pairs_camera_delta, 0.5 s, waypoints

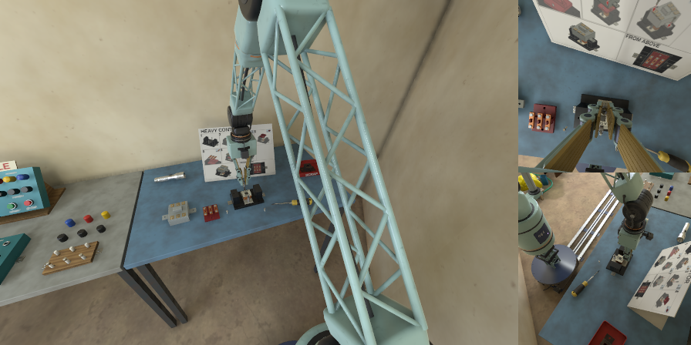R -78 39 972, 0 79 61, 95 -20 26, 12. Base. Head -20 38. Camera 725, 0 -79 -61

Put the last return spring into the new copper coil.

position x=+0 y=+8 z=+6 rotation rx=+0.1 ry=+0.4 rz=+0.4 grip=-12 | base forward=+0 left=+1 turn_left=+0.0
